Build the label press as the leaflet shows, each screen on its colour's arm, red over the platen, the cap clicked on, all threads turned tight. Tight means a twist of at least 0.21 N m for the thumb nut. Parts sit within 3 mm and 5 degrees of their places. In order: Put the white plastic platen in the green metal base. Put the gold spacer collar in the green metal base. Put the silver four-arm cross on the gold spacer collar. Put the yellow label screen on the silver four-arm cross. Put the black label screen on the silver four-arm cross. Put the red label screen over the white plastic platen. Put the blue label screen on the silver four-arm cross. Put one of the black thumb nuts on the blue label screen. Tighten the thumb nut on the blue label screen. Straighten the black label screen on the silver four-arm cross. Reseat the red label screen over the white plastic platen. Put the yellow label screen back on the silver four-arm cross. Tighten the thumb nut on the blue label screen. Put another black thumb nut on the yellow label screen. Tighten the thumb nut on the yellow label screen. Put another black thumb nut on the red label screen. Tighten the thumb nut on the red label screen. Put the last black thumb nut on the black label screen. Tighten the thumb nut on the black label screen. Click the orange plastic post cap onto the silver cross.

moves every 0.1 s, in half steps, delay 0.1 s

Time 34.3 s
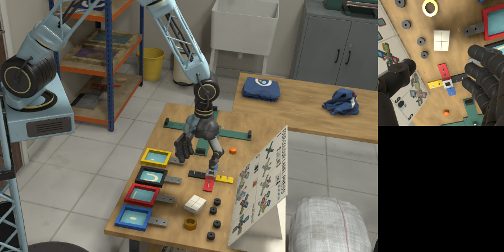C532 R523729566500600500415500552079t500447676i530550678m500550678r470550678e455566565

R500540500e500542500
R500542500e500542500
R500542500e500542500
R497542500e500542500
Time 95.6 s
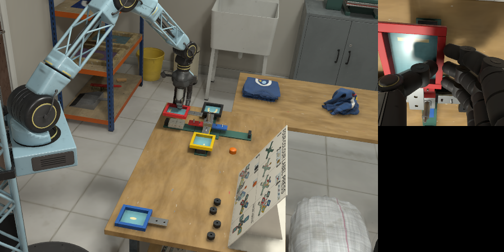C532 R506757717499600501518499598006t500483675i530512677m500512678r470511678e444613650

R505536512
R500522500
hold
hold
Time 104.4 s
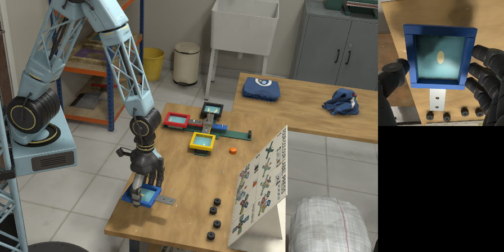C532 R479756557500600500536500593095t500437676i530555678m500555678r470555678e430584570

R556470581500544500500
R558478584500546500500
R561482585502550499500
R562486589502554499500
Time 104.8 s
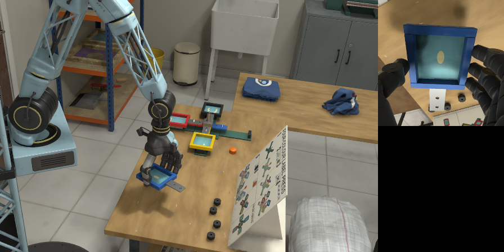C532 R491750574500600499564501577095t500437676i530555678m500555678r470555678e429583581

R563488593501558502500
R566490596501562502500
R567490595502564499500
R566492596500566497500
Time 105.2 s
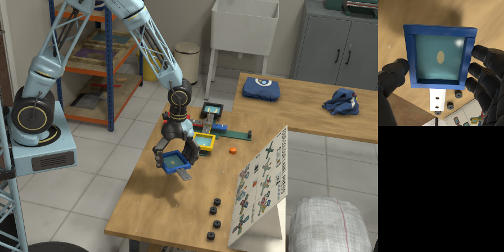C532 R504747594499600500591501542095t500437676i530555678m500555678r470555678e435585593

R564492595500566497500
R564494595500566500500
R566494594502566499500
R566494594502566499500
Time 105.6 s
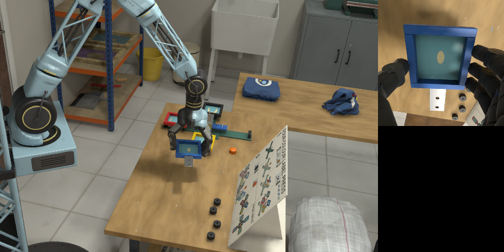C532 R518746614499600500600501495095t500437676i530555678m500555678r470555678e440590607

R563494593500566497500
R563496593500566497500
R564496595502566499500
R567498595502566499500
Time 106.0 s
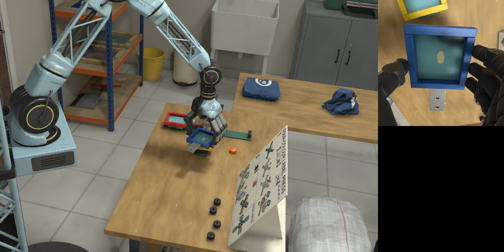C532 R531745634500600500586500449095t500437676i530555678m500555678r470555678e445598622

R567498595502566499500
R566500596502564499500
R566500596500562497500
R567502598500560497500
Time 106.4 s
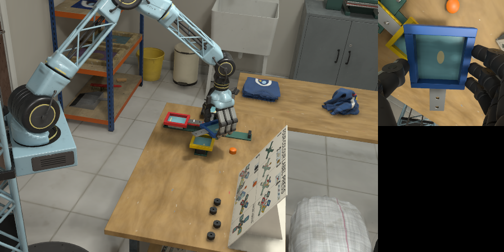C532 R546745654499600501553501415095t500437676i530555678m500555678r470555678e450609637

R568504602502560499500
R571508602502558499500
R572514601502554499500
R567524598500548497500
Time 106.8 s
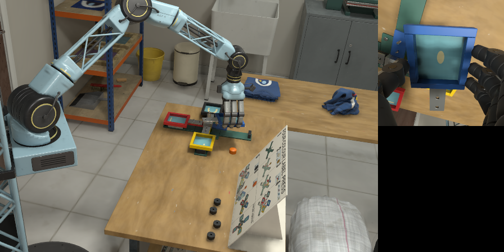C532 R560746675500600500512500401094t500437676i530555678m500555678r470555678e457626651

R562536592500544497500
R551548572502534499500
R537560550502520499500
R521558524503508497500
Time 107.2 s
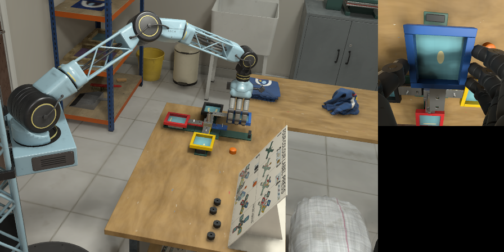C532 R572754693500600500484499401094t500437676i530555678m500555678r470555678e466648659

R508548509
R503530500
R500512497502500499500
R500502497
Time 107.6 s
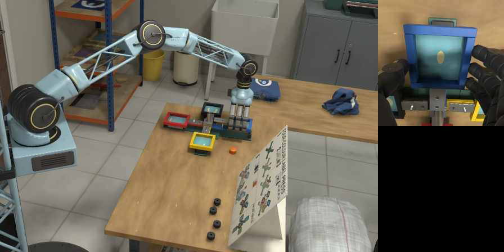C532 R574763696500600501482501402094t500437676i530555678m500555678r470555678e469657661

hold
hold
R500500497
R499502496497500500500
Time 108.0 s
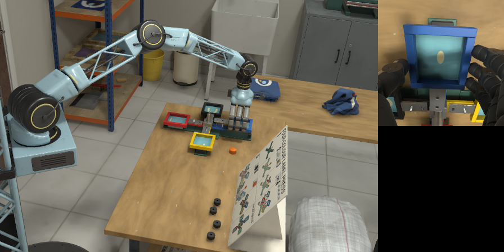C532 R574763695501600501482501402094t500437676i530555678m500555678r470555678e469656661

R500506494
R500510497
R500510500e500510506
R500510500
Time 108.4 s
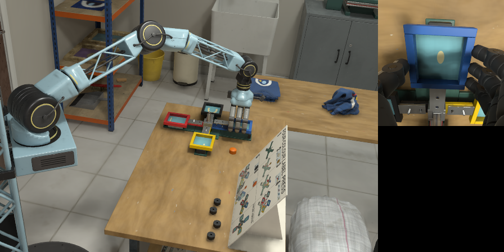C532 R574765694501600500482500402094t500437676i530555678m500555678r470555678e469657661

R500514500500498500500
R500516500
R500516500
R498514501
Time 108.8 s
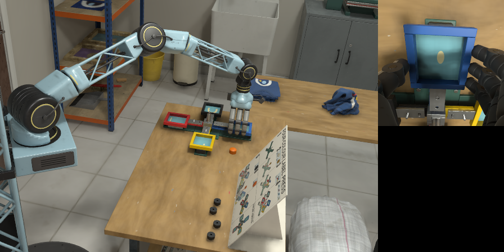C532 R574768695501600500482500402094t500437676i530555678m500555678r470555678e470659662

R500510500
hold
Rt500522499m500489499r500488499
hold
Rt500519500i500494500r500494500
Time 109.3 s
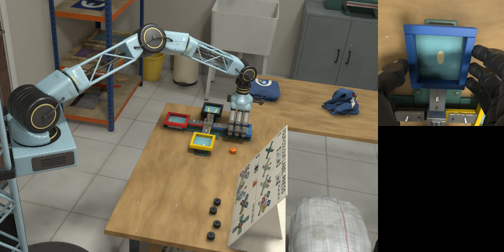C532 R574770695501600500482500402094t500437676i530555678m500555678r470555678e470661662

Rt500515501i500495500m500492500r500496501
Rt500503504i500511502m500503503r500512502
Rt500485504i500543495m500518503r500538497
Rt500476501i500558485m500531500r500552489
Rt500473497i500548483m500525498r500553479
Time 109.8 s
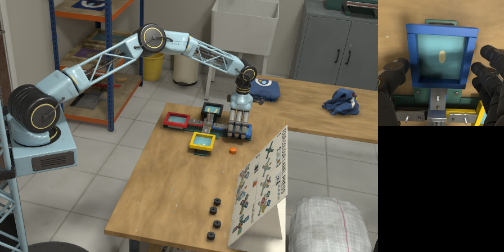C532 R574769695501600500482500402112t500431680i530582679m500566681r470579679e470661662

Rt500484497i500525487m500516497r500533482
Rt500492498i500512491m500508498r500518487
Rt500496499i500509493
Rt500497499m500501500
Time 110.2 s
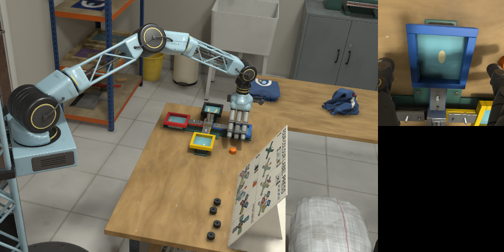C532 R574769695501600500482500402152t500411677i530619661m500589678r470623659e470660662

R500488500t500502499m500495500
R499468498t500506499m500492500
R498442494t500509499m500490499
R496422485t500510499m500490499
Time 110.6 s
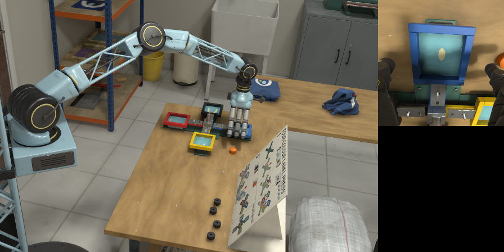C532 R574765695501600500482500402146t500414676i530625657m500583679r470624657e469659661

R492414462500498500500t500510500m500490500
R486416434500496500500t500508500m500490500
R481432406500494500500t500507500m500489500
R477452389501494502500t500506500m500489500
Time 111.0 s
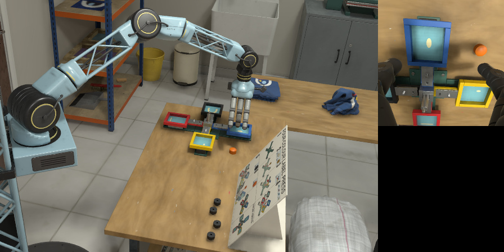C532 R572748685502600500484500401122t500425676i530625657m500570678r470624657e465645658

R473474381500494503500t500507500m500489500e479430463
R473486379498494501500t500507500m500489500
R473494379498494501500t500508500m500489500
R472500377498492501500t500509500m500488500
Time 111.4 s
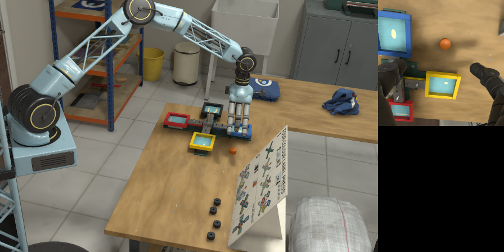C532 R566743660501600501489501401102t500432676i530625657m500557678r470624657e460629650

R474502376498492501500t500509500m500488500
R473504379500492500500t500509500m500488500
R473504379501492502500t500509500m500489500
R472506377500492503500t500509500m500495500
